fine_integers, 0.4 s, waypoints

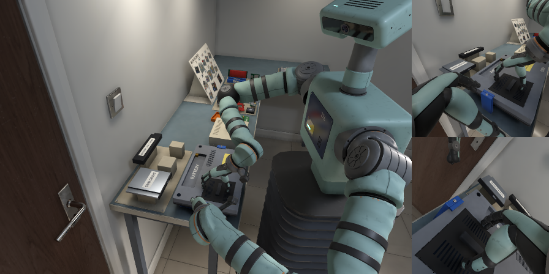R 368 -8 75, -1 1 -100, 98 -21 -1, 71, tips 12 5 104, 18 89 102, 4 87 103. L 389 139 135, -43 -49 -76, -75 66 0, 81, tips 13 10 103, 18 -89 104, 3 -89 105. Base. Camera 402 692 777, 1 -83 -56, -100 -3 2
36791,-808,7491,-24320,-19689,9,7077,1156,470,10442,1753,8900,10233,378,8713,10325,38882,13877,13513,10195,-22536,3735,8060,1269,1026,10333,1782,-8901,10427,341,-8949,10525,0,0,0

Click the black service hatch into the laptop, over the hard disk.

37928,-2191,10288,-24851,-20147,-827,6892,1314,-297,10365,1748,7476,10540,346,7626,10480,38721,13938,13603,10200,-22555,3737,8060,1267,1024,10334,1784,-8896,10429,341,-8945,10527,-29,-2,0
